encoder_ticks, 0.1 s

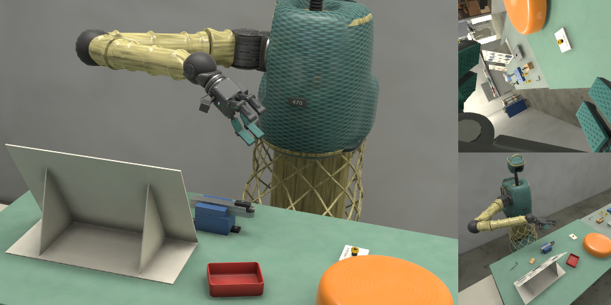R joints 97 50 93 117 97 34 121, 726 21 271, 34 81 -47, -62 -18 -76, 112. Torso joints 621. Camera 2304 463 902, -87 -28 -39, -33 94 4
3146,2612,3107,3377,3147,2429,3426,112,621

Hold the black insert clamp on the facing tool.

3184,2567,3074,3348,3152,2543,3445,112,621
